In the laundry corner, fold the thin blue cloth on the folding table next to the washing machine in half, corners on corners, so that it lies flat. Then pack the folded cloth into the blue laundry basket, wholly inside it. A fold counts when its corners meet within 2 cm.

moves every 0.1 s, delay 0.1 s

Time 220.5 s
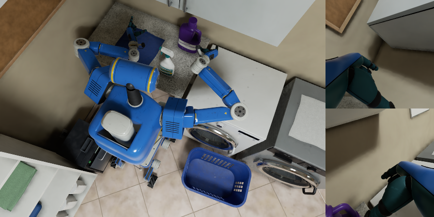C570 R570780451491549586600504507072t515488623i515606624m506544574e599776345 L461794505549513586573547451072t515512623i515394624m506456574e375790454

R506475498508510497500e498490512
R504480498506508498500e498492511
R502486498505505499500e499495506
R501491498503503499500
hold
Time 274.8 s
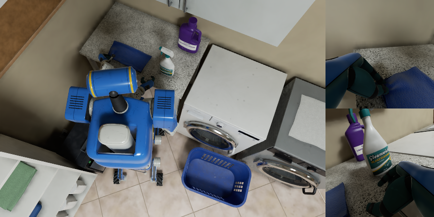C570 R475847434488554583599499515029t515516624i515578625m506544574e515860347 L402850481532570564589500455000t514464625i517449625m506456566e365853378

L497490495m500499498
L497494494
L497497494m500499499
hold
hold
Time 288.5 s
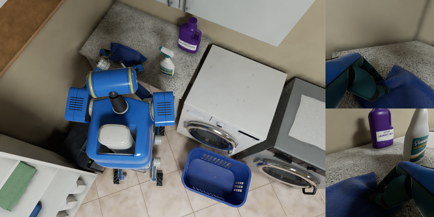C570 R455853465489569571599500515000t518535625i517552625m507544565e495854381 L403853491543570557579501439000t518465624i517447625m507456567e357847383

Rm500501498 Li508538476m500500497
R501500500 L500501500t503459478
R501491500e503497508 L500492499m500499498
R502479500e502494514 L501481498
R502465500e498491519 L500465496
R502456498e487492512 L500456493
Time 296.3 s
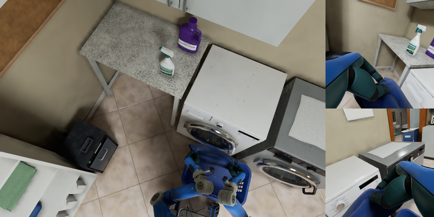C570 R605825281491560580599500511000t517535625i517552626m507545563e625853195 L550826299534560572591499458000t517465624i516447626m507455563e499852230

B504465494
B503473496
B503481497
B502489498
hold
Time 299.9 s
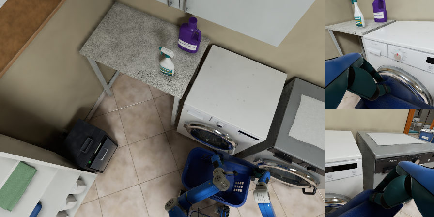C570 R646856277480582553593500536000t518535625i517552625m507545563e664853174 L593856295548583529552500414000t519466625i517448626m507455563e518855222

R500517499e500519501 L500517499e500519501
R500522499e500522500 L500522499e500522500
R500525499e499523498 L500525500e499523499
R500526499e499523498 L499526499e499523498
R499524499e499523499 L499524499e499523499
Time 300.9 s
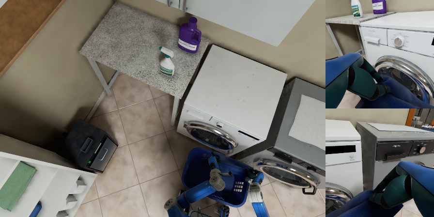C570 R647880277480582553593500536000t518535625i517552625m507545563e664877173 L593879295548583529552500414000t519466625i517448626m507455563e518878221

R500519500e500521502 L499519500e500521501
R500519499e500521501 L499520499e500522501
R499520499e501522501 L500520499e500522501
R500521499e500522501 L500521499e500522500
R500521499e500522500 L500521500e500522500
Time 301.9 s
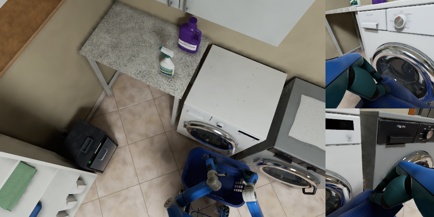C570 R646901277480582553593500536000t518535625i517552625m507545563e664897173 L593901295548583529551500414000t519466625i517448626m507455563e518899221

R500519500e500521501 L500519499e500521501
R500519499e500521501 L500520499e500521500
R500519499e500521501 L500519500e500521501
R500520499e500522501 L499520499e500522500
R500518499i509461475e500522502 L500518499e501522502
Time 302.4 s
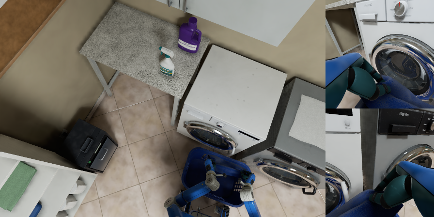C570 R647912277480582553593500536000t518535625i517552625m507545563e664908173 L593912295548583529551500414000t519466625i517448626m507455563e518910221

R499514499e501521504 L500514499e502521503
R499509500t503543477e501514503 L500509500e502515503
R500504500e500507502 Le500507501
hold
hold
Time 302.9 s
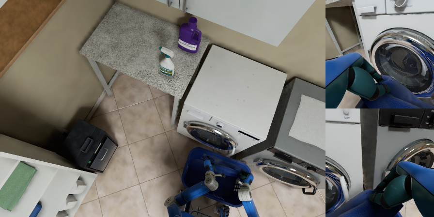C570 R647919277480582553593500536000t518535625i517551626m507545563e664916174 L593919295548583529551500414000t519466625i517448626m507455563e518918222

R500500499
hold
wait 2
L500500499
R500501499 L500502499
R500506499e500507501 L500506499e500507500
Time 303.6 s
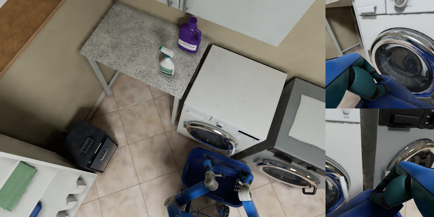C570 R647919277480582553593500536000t518535625i517551626m507545563e664917174 L593919295548583529551500414000t519466625i517448626m507455563e518918222

R500511499e500513501 L499511499e500513501
R500516500e500518502 L499516500e500518501
R500519500e500520501 L500519500e500520500
R499524499e500522499 L500523499e500522499
R499526499e499523498 L500526499e499523498
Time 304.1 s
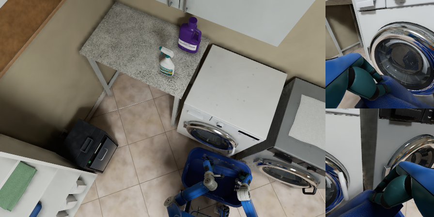C570 R647926277480582553593500536000t518535625i517551626m507545563e664923174 L593926295548583529551500414000t519466625i517448626m507455563e518925222

R500525499e499523498 L500525500e499523498
R500522500e500522500 L500522500e500522500
R500520500e500521501 L500520499e500521500
R500518499e500521501 L500518499e500521501
R499519499e500522501 L499519499e500522500
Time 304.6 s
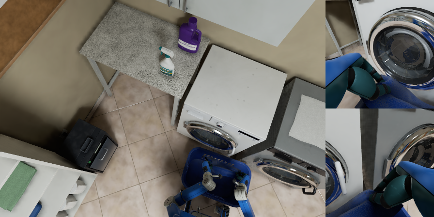C570 R647940277480582553593500536000t518535625i517551626m507545563e664937173 L593940295548583529551500414000t519466625i517448626m507455563e518939221

R499521499e500522501 L499521500e500522500
R500521500e500522501 L500521500e500522500
R500521500e500521500 L500520500e500521501
R500520500e500521501 L500520499e500521501
R500519499e500521501 L500520499e500522501
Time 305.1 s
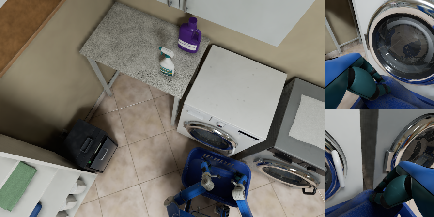C570 R647950277480582553593500536000t518535625i517551626m507545563e664946173 L593950295548583529551500414000t519466625i517448626m507455563e518948221

R500519499e500522501 L500520499e500522500
R500521499e500522500 L500520500e500522500
R500522500e500522500 L500521500e500522500
R500521500e500522500 L500521500e500522500
R500519500e500522501 L500520499e500522500
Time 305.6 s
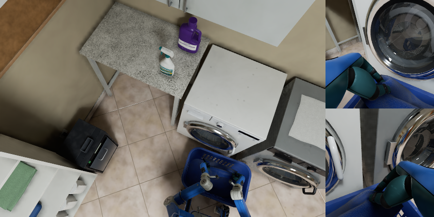C570 R647963277480582553593500536000t518535625i517551626m507545563e664960173 L593963295548583529551500414000t519466625i517448626m507455563e518962221

R500519499e500521501 L499519499e500522500
R499520499e500522501 L499520499e500522500
R499521499e500522500 L500521500e500522500
R500520500e500522501 L500521500e500522501
R500520500e500522501 L500520500e500522501
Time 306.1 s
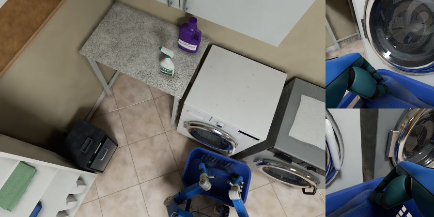C570 R646973277480582553593500536000t518535625i517551626m507545563e664969173 L593973295548583529551500414000t519466625i517448626m507455563e518971221

R500519500e500522502 L500519499e500522501
R500516499e501521503 L500515500e501521503
R500510499e501516503 L500509500e501516503
R500505499e500508501 L500505500e501509501
L500501499e500502499
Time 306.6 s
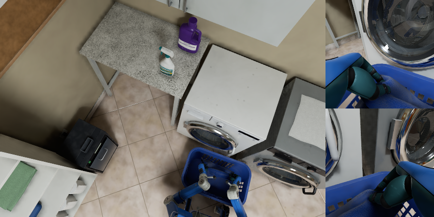C570 R647982277479582553593500536000t518535625i517551626m507545563e664980174 L593982295548583529551500414000t519466625i517448626m507455563e518981222

Le499500499
hold
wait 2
R500499500
R500503501499499500500 L500503501499501501500
R501512502497497499500 L500512502499503502500
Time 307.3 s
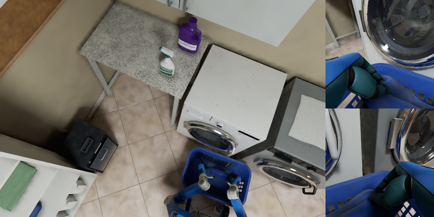C570 R646983277479582553593500536000t518535625i517551626m507545563e664980174 L593983295548583529551500414000t519466625i517448626m507455563e518982222

R502523504495494497500 L501523504498506505500
R502535507493491496500 L502535506497509508500
R502542508491489495500e509496500 L503542508496510509500t502457477e492496506
R502544508491489495500e510495503 L503545508496511509500e493495508
R502542508491489495500 L502543508496511509500e495495509
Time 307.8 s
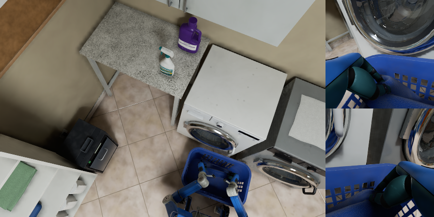C570 R647999280479589540587499549000t518535625i517551626m507545563e667979173 L594999298541589519540501408000t519466625i517448625m507455563e516981223

R502539507492490495500 L502539507496510509500e499496509
R502534506493491496500 L501533507497508507500e501496508
R502527505494493497500 L501526505498507506500e502497507
R501517504496495498500 L501518503499505504500e501498505
R500507501 Lt501457477
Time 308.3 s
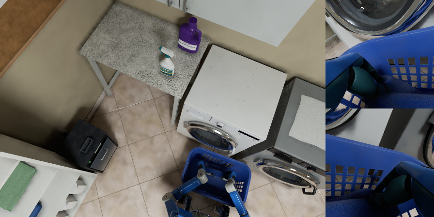C570 R648999283480595524579501562000t519534625i517551625m507545563e669977177 L594999301530595508525500403000t520466625i517448625m507455563e515979227

R500500500
Ri509461475 L499498500
hold
hold
hold
L500498500e497496506
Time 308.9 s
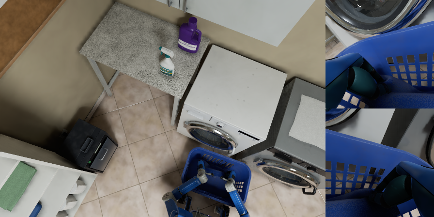C570 R648999283480595523578501562000t519534625i517551625m507545563e669977178 L594999301530595508524500403000t520466625i517448625m507455563e515979228

Le489487520
L500498500e483478532
Le483472537
Le486469537
Le489467537
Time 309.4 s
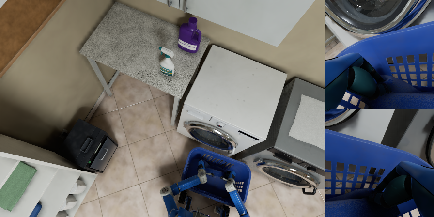C570 R648999283480595523578501562000t519534625i517551625m507545563e669977178 L595999301530595508525501403000t520466625i517448625m507455563e510971238

Le493466535
Le497464533
Le501463531
Le504463530
Le507463528
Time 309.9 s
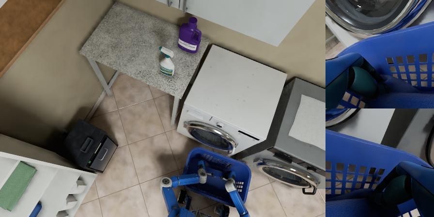C570 R648999283480595523578501562000t519534625i517551625m507545563e669977178 L595999301530595508524501403000t520466625i517448625m507455563e507950258

Le511464525
Le511467520
hold
hold
L499499499
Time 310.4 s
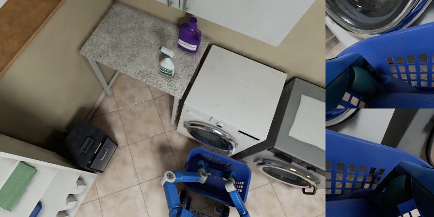C570 R648999283480595523578501562000t519534625i517550625m507545563e669977178 L595999301530595508524500403000t520466625i517448625m507455563e511938266

hold
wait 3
Re516490507
Re530479514
R501498500e535472518
Re532469520
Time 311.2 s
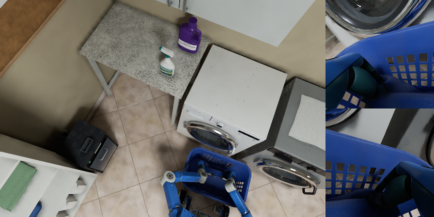C570 R648999283481595524578500562000t519534625i517550625m507545563e675973180 L594999301530595508524500403000t520466625i517448625m507455563e511939266

Re529467522
Re525466523
Re521465524
Re517464525
Re514464525
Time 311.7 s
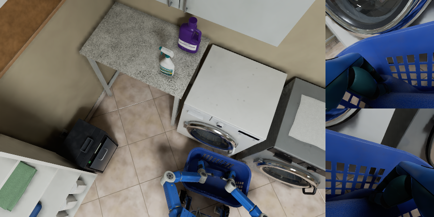C570 R648999283481595524578500562000t519534625i517550625m507545563e689957191 L594999301530595508524500403000t520466625i517448625m507455563e511938266

Re510464525
Re506464526
Re503470521
hold
hold
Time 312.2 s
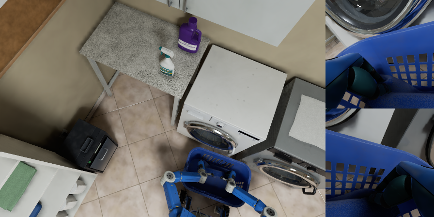C570 R648999283481595524578500562000t518534625i517550625m507545563e693939203 L594999301530595508524500403000t520466625i517448625m507455563e511938266

hold
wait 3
R500500500 L500500500
R501509500500500499500 L500509501499500501500
R501520501499500499500 L500519502e509508499
R501528502499499499500e488513505 L501528502499500501500e512512497
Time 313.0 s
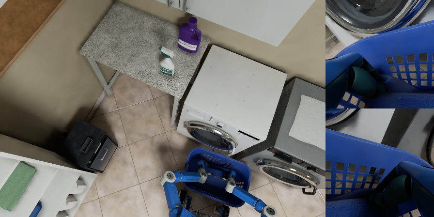C570 R648999283481595523578500562000t518534625i517550625m507545563e692941204 L595999301529595507524500403000t520466625i517448625m507455563e512940266

R501532503499499498500e486515506 L501532503500500502500e515516495
R501533503499500498500e483517505 L501534503500500502500e516519493
R501535502498500498500e482519503 L501535503499501502500e516519492
R501533500e483519502 L500533500e515518491
R499532495499500499500e484518499 L498532496500500502500
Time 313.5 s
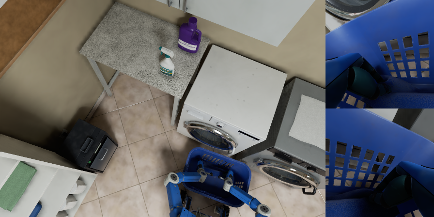C570 R649999284483596521578500563000t519534625i517550625m507545563e685947206 L595999303526596506524499403000t520466625i517448625m507455563e519947263

R496529486e489517495 L494529487
R494525479 L492525480
R493523476 L490524476
R494522478 L491523478
R497522487 L495521488
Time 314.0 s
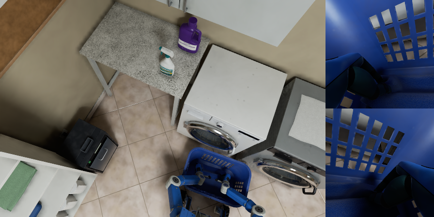C570 R646999277484597520578500563000t519534625i517550625m507545563e680956203 L593999295525597506524500403000t520466625i517448625m507455563e521956258

R499520497 L500519498
R501515503 L502515503
R500510504e489504505 L501510503e510504497
R501504503 L501504502
R500500502
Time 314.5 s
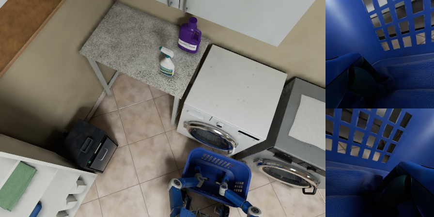C570 R645999275484597520578500562000t518534625i517550625m507545563e674962202 L592999293525597506524500403000t520466625i517448625m507455563e524962253

L500499500
hold
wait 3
R501499500 L500499501
R501499501
Rt503545476
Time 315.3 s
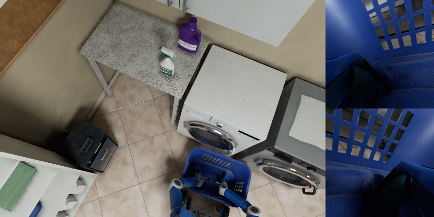C570 R645999275484597520578500563000t518534625i517550625m507545563e674962202 L592999293525597506524500403000t520466625i517448625m507455563e525962253

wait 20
R500499499t502541479i507466478m500500501 L500499500t500461480i507535479m500500501
R500500498t499521491i503486492m500499505 L500500499t497480492i503515492m500501504
R500501498t497493499i499515500m500501507 L500501498t495507499i499486500m500500506
R500501498t497481499i499527500m500499509 L499501498t494519500i498475500m500502508
Rt497480499i499527499m500499507 L498501499t494520499i499474499m500500504
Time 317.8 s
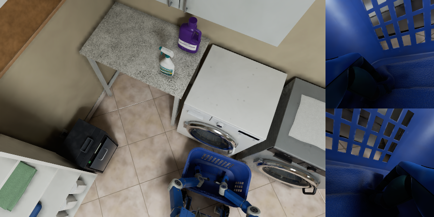C570 R645999275484597520578500563001t518533625i516554625m507544567e673962202 L592999293525597506524500403001t520467625i516445625m507456567e526962253

R499500499i499517499 L499500499t497515499m500500502
R499500499t499496500i499504500 L500500499t499504500i500495500m500500503
Ri500499501 Li500501501
hold
Rt500501500 Lt501499500
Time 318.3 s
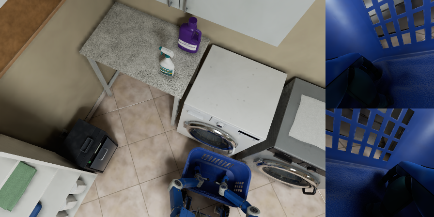C570 R645999274484597520578500563031t515515624i515579625m507543574e673962202 L592999293525597506524500403032t515486624i515421625m507457573e525962252

hold
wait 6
R499489498 L499489498
R499479496 L498479496
R499468495 L498467494e482484512
R497463493 L497463493e482481514
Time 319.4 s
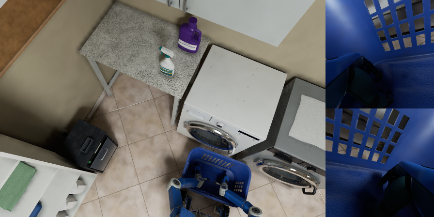C570 R645999273484597520578500563030t515516624i515578625m507543574e676961201 L591999292525597506524500403030t515484624i515422626m507457574e523961254

R497465493501500500500 L497465494
R498474495e514487500 L498474494500500500500
R499485498 L500484497
R500493499
hold
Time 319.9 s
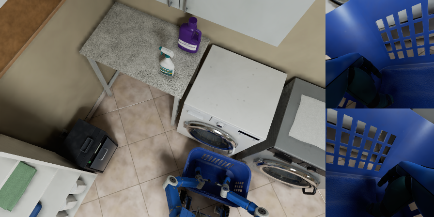C570 R644999271484597521578499562030t515516624i515578625m507543574e685954201 L591999289525597506524500403030t515484624i515422626m507457574e515954259

hold
hold
R503490496 L494490499
R507479492 L488479498
R513465488 L482465498e475478507
R516459485 L479459497e471472508
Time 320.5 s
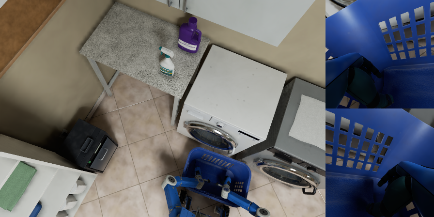C570 R646999269484597521578499563030t515516624i515578625m507543574e690949198 L587999289525597506524500403030t515484624i515422626m507457574e509949260

R515461485499500500500 L479461497e473474506
R511470488 L484470497e479480503
R506483493 L491483498
hold
R500499499
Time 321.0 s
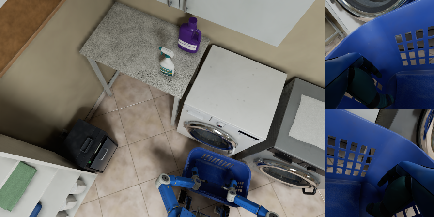C570 R652999263484597520578500563030t515516624i515578625m507543574e699941194 L580999287525597506524500403030t515484624i515422626m507457574e500940262

hold
hold
L500504500500496501500
L500509499499491503500
L501514498498486504500
L501517498498483505500
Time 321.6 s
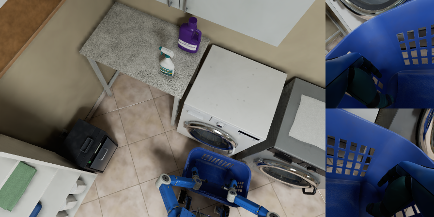C570 R652999263484597520578500562030t515516624i515578625m507543574e699941194 L579999287523597507530500405030t515484624i515422626m507457574e502943261

L501519498497482506500e527520497
L501519498497483506500e528518497
L501518498498483506500e528518495
L501518498498482506500
L501519498497482506500
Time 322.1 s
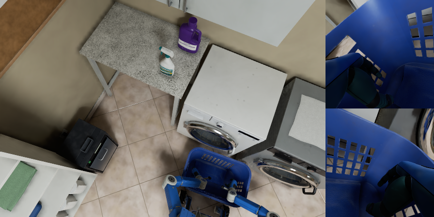C570 R652999263484597520578500563030t515516624i515578625m507543574e699941194 L580999286510599507560500420030t515484624i515422626m507457574e518954259

L501519498497482506500
L501518499498482506500
L501517499498482506500
L500516499498483506500
L501515499498484505500
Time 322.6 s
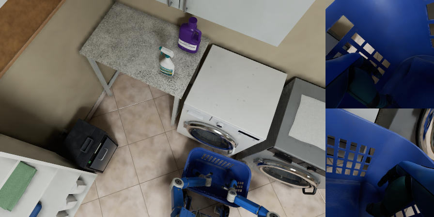C570 R652999263484597520578500562030t515516624i515578625m507543574e699941194 L580999286498600504580504441030t515484624i515422626m507457574e530961254

L500521499498489504500
L499526499
L499525499
L499520500
L499514500
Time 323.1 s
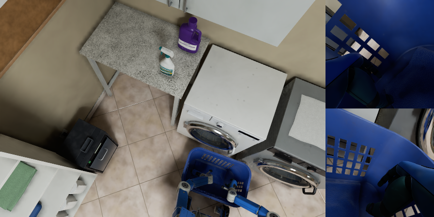C570 R652999263484597520578500563030t515516624i515578625m507543574e699941194 L579999285492600500589507454030t515485624i515422626m507457574e543966247

L499510500
L500505500
hold
hold
hold
Lt500499500
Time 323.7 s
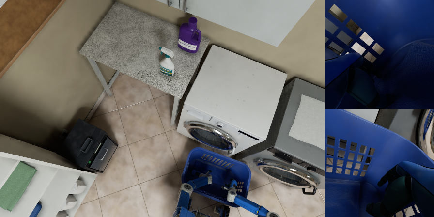C570 R652999263484597520578500563030t515516624i515578625m507543574e699941194 L579999285492600500588507454030t515484624i515422626m507457574e547968244

hold
hold
L500500500
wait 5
L499500500499500496500
L498501500497500493500
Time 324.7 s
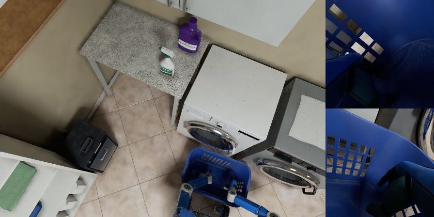C570 R652999263484597520578500563030t515516624i515578625m507543574e699941194 L579999285493600500588506454029t515484624i515422626m507457574e547968244

L498501501497499494500
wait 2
Lt500501500
hold
L500499499t501495500i500505500
L501499498
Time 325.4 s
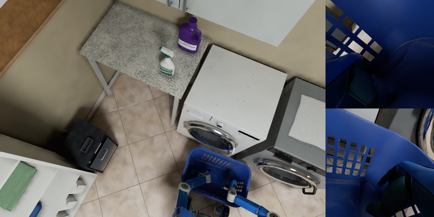C570 R652999263484597520578500563030t515516624i515578625m507543574e699941194 L579999285500600497589499454029t515484624i515422626m507457574e542968246

L502500498t500495500i500506500
L503500498t500496500i500506500
L503499498t500496500i500506500
L503499498t500496500i500506500
L503499499t500496500i500506500
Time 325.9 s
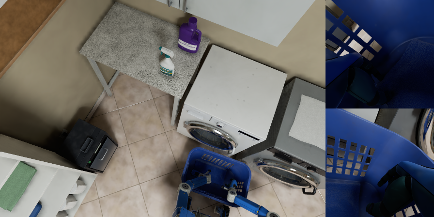C570 R652999263484597520578500563030t515516624i515578625m507543574e699941194 L580999284500600497589499454016t516476624i515433626m507457574e543968245

L503500499t500496500i500506500
L503499498t500496500i500507500
L503499498t500496500i500507500
L503498498t500496500i501507499
L503498498t500496500i501507499
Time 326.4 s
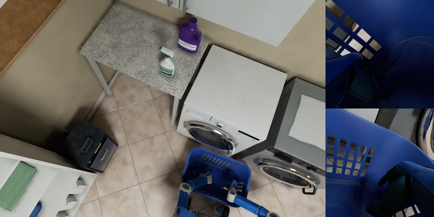C570 R652999263484597520578500563030t515516624i515578625m507543574e699941194 L582999284500600497589499454006t515470624i516441626m507457574e544968245

L503498498t500496500i501506500
L503498499t500496500i501505500
L503498499t500496500i501506499
L503498498t500495500i501507498
Lt500494500
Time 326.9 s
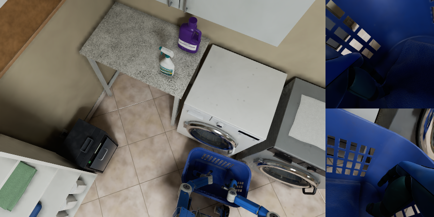C570 R652999263484597520578500563030t515516624i515578625m507543574e699941194 L583999283500600497589499454000t515467625i517447626m507457574e545968244

L501498499i500502499
L500498500t501483494i503517493m500500499
Lt503468485i506532483m500500497
Lt506456476i510541472
Li509540473m500500497
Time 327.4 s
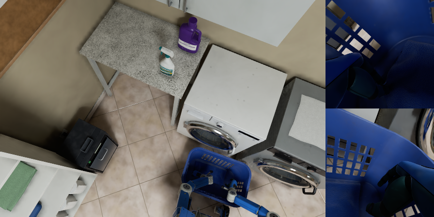C570 R652999263484597520578500563030t515516624i515578625m507543574e699941194 L584999283500600497589499454000t515465625i517450625m507457572e546968244

Lm500500497
Lm500500497
Lm500500497
Lm500500497
Lm500500497
Lm500500497
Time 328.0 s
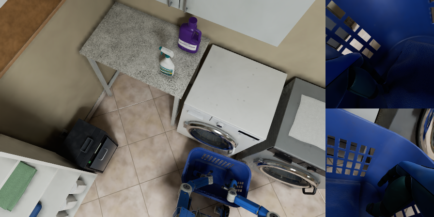C570 R652999263484597520578500563030t515516624i515578625m507543574e699941194 L584999283500600497589499454000t515464625i517449625m507457567e546968244

Lm500499498
Lm500499498
Lm500499499
Lm500499499
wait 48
L497493500
L493488499
